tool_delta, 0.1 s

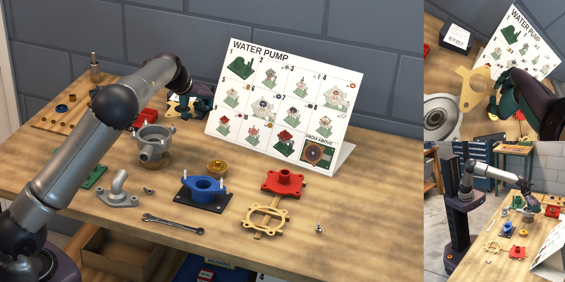R -30 1041 1675, 3 100 -1, 68 -2 73, 8, tips 18 29 107, 18 62 108, 6 43 71, -10 40 63, -21 40 56. Base. Camera 1187, 1 56 83, 100 -2 0

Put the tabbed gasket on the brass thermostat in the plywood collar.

R442499501500500500499t500501500i500499499m500500501r500500500l500500500 B500500500
